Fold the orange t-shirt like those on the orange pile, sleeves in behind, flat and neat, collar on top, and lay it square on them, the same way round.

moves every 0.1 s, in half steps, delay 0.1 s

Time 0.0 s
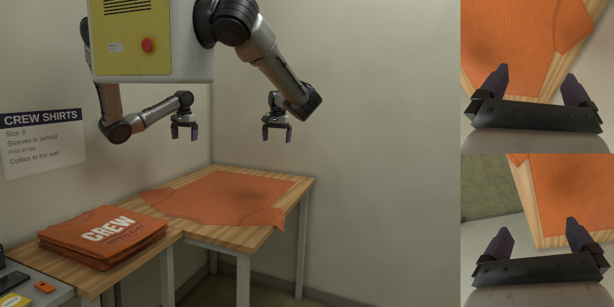C512 R553557597500600500411500545094e562510516 L450558607500600500411500545094e389539559

hold
B503500500
B511500500
B523500500
B535500500
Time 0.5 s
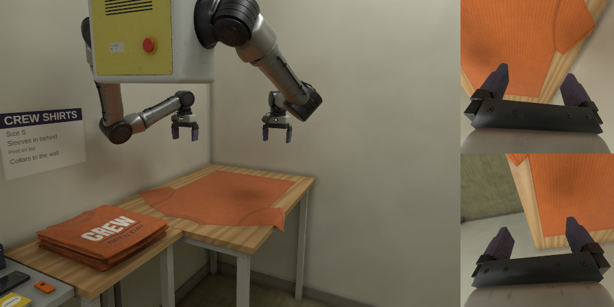C512 R554558599500600500411500545094e562510517 L451558608500600500411500545094e390539561

B546500500
B554500500
B561500500
B566500500
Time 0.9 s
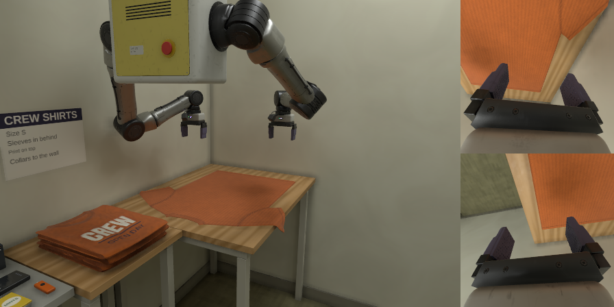C512 R563557617500600500411500545094e570510533 L460558626500600500411500545094e398539576

B568500500
B569500500
B567499499
B563499499
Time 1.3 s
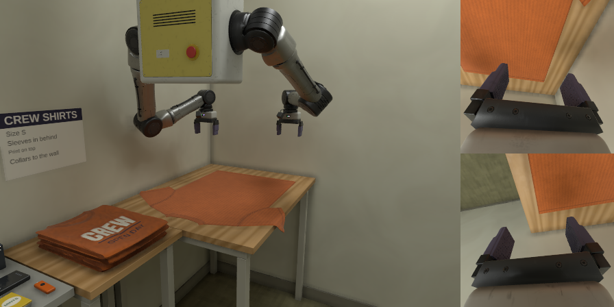C512 R578557646500600500411500545094e586510564 L475558656500600500411500545094e414539608

B557500500
B550501500
B541500500
B530500500
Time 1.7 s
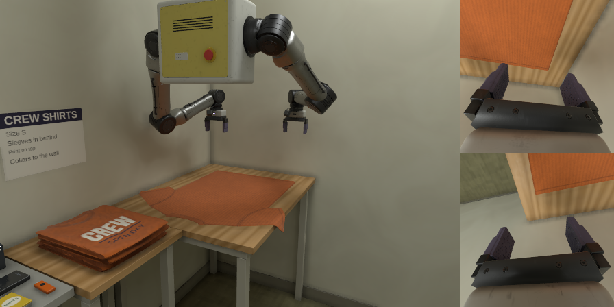C512 R587557663500600500411500545094e594510580 L484558673500600500411500545094e422539624

B518500500
hold
hold
hold
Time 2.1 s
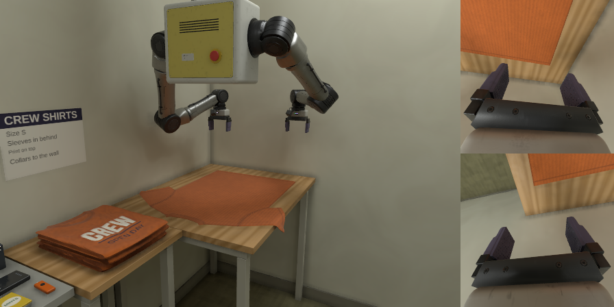C512 R590557669500600500411500545094e598510588 L487558679500600500411500545094e426539632

hold
hold
hold
hold
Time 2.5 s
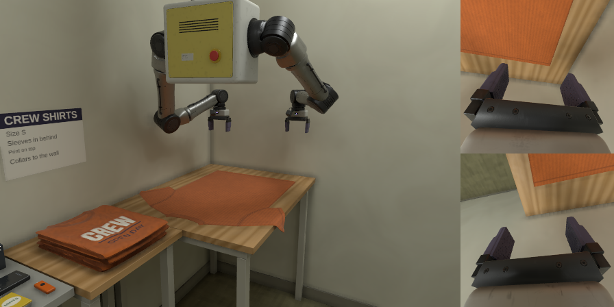C512 R590557669500600500411500545094e598510587 L487558679500600500411500545094e426539631

hold
L500502498500498500500
L498508490500494500500
L496516480498490498500
L491524470498484496500
L487532462498478496500
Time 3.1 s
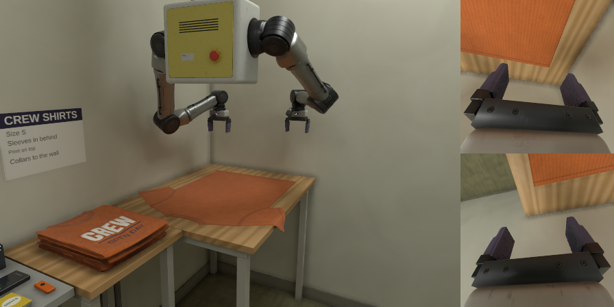C512 R590557669500600500411500545094e598510587 L487559677500600500409500542094e426540629

L485536454498472496500e479520446
L481540444496468496500e475520439
L475542439496462496500e470520427
L470544431496458496500e468518415
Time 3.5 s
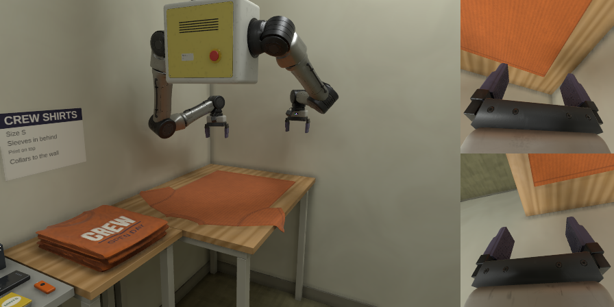C512 R590557669500600500411500545094e598510587 L484566667504600498403504524094e422544618

L468544423496454496500e466514407
L462542417494450498500e464510401
L456538415494446498500e462502397
L452532413494444500500e460496391
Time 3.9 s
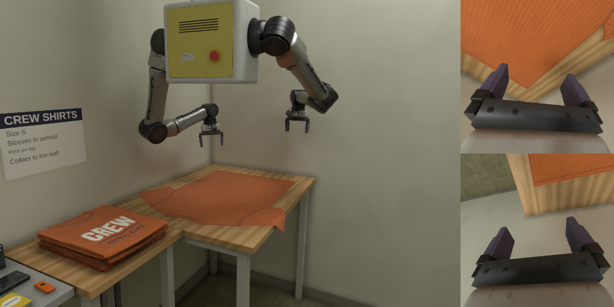C512 R590557669500600500411500545094e598510587 L477576652507600497401507491094e415547599

L448526413496444500500e460488391
L446520413496442502500e460480389
L442514415496442502500e462470391
L442508419496444504500e464462397
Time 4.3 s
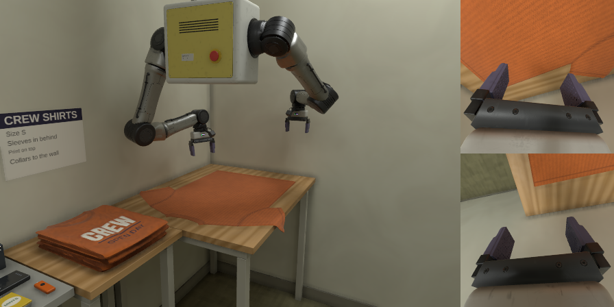C512 R590557669500600500411500545094e598510587 L467581633509600497413506451094e407545576

L442502423496446506500e466458403
L442496427498448506500e468454409
L445492433498450506500e470452415
L449490441500456506500e474452427
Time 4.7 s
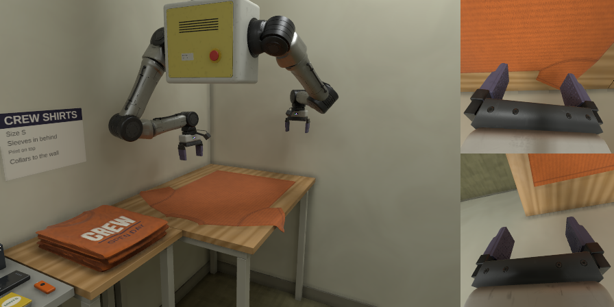C512 R590557669500600500411500545094e598510587 L455582617507600498439502421094e400536554

L453486449500460506500e479452434
L457486457500466506500e483454444
L465486463500470506500e485458454
L471488471502476506500e487466464
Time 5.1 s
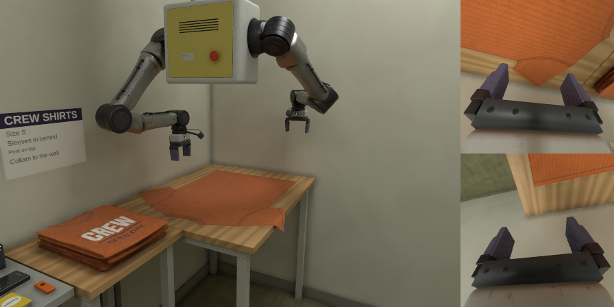C512 R590557669500600500411500545094e598510587 L445579605503600499465500406094e395526540

L478490478502482504500e491474472
L486494488500490502500e496484482
L494496494500496502500e498492492
hold
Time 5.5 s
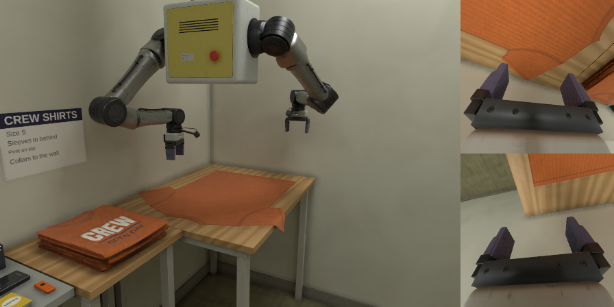C512 R590557669500600500411500545094e598510587 L440577601500600500479500402094e394520534

L500500498500500500500
L500500500
hold
hold
R496504498
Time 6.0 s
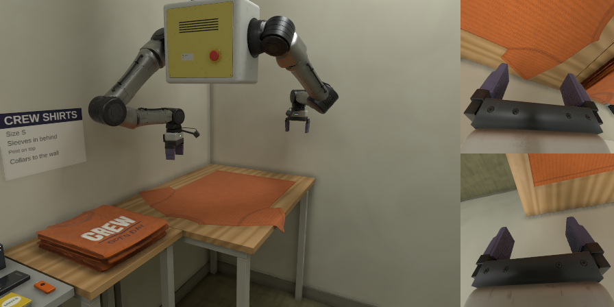C512 R590557669500600500411500545094e598510587 L440577600500600500479500402094e393520534

R490510492500498502500
R482518484500494504500e492522484
R478524478500492504500e488532478
R469532473500490506500e485538470
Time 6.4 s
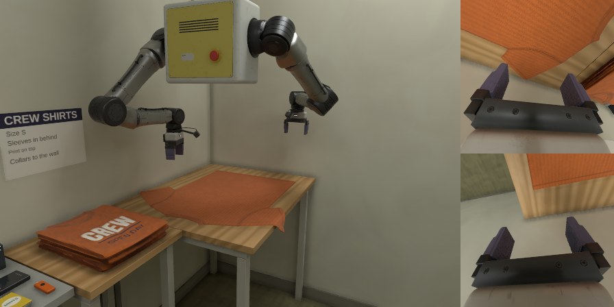C512 R588560666498600500410498543094e598512586 L440577600500600500479500402094e393520534

R465536465502490506500e483544464
R461538457502490508500e477550454
R459542451502490508500e473556449
R459544445502490508500e469558441
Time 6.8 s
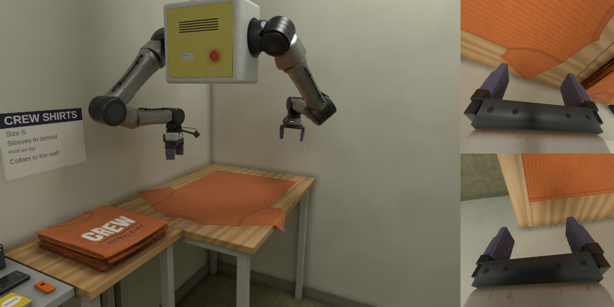C512 R579569657493600501407493535094e592524576 L440577600500600500479500402094e393520534

R461542437504490508500e467558433
R464540431504490508500e464556425
R468538423504492506500e460554419
R472534419504494504500e456550413
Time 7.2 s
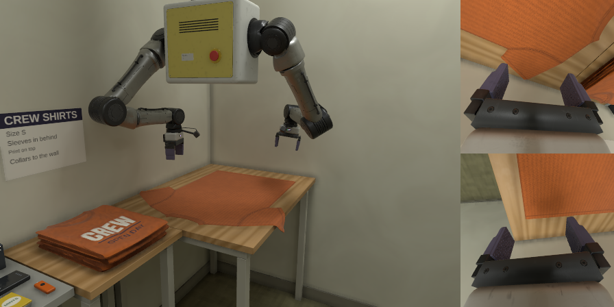C512 R572577643487599503405487528094e585536560 L440577600500600500479500402094e393520534

R478530412504496504500e452544409
R486528408e452538405
R492524404502498500500e452530403
R496518402502500496500e452524403
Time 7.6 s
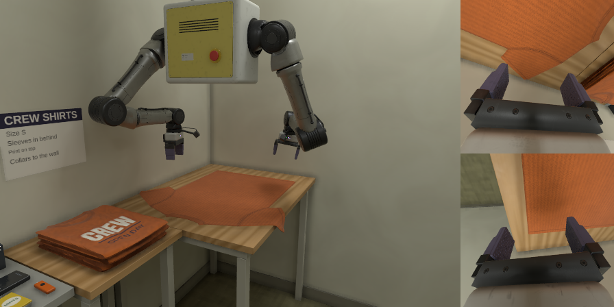C512 R569582626485599505405484526094e578543545 L440577600500600500479500402094e393520534

R500512400500500494500e452516403
R504508400498502494500e452508407
R508504404498502494500e454502411
R510502408496502492500e458496417
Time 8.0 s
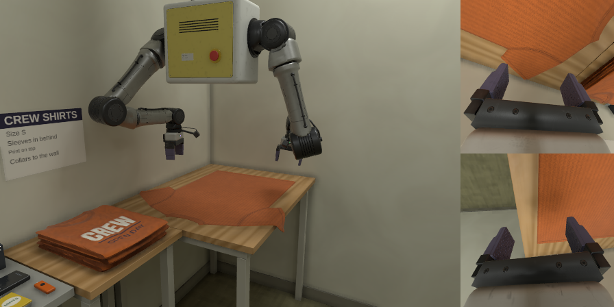C512 R570584605489599506404488527094e568546524 L440577600500600500479500402094e393520534

R512498412496502490500e462492425
R510494420496502490500e467490433
R510494428494502492500e471488441
R509492440494502492500e477488452
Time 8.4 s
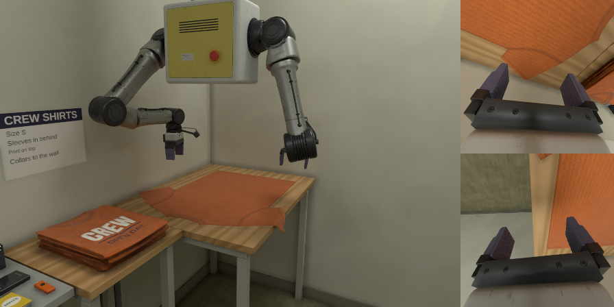C512 R572584588495600503404495528094e560545508 L440577600500600500479500402094e393520534

R507492452496502494500e481488460
R505494462498500496500e485490470
R503496476498500496500e490494480
R504498488
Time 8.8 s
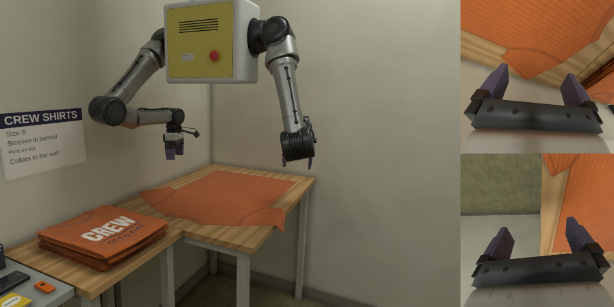C512 R574582578499600501404499529094e556542499 L440577600500600500479500402094e393520534

hold
hold
hold
hold
B500500504
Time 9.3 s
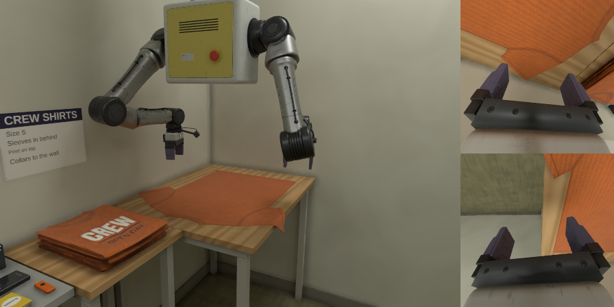C512 R574582577500600500404500529094e556542497 L440577600500600500479500402094e393520534

B500500511
B500500520
B500500528
B500500537
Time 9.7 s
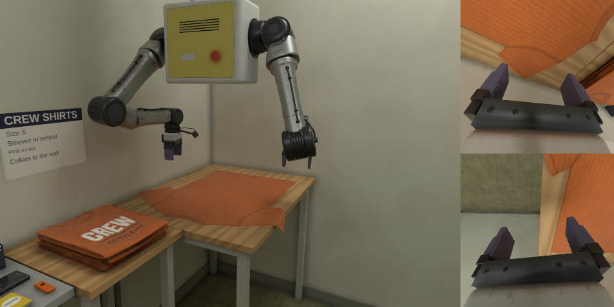C512 R573582580500600500403500525094e557542499 L438577598500600500483500401094e394520531

B500500545
B500500552
B500500558
B500500565
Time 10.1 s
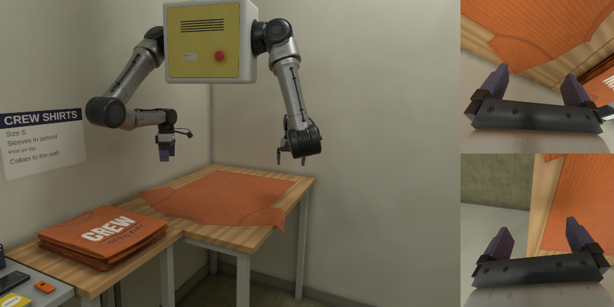C512 R568582592500600500401500512094e563542509 L432577592500600500496500400094e397520520

B500500571
B500500575
B500500579
B500500582
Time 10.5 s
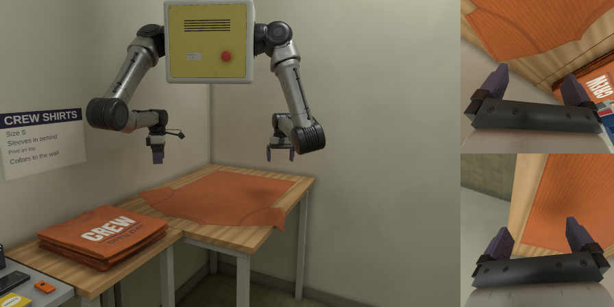C512 R558582608500600500400500491094e570542525 L425577580500600500517500401094e405520503

B500500585
B500500586
B500500585
B500500585
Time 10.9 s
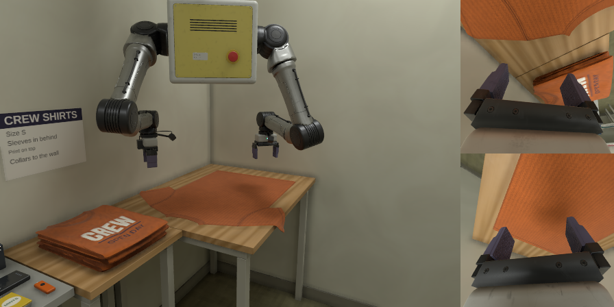C512 R542582625500600500406500467094e574542547 L420577564500600500541500409094e420520485

B500500583
B500500581
B500500578
B500500574
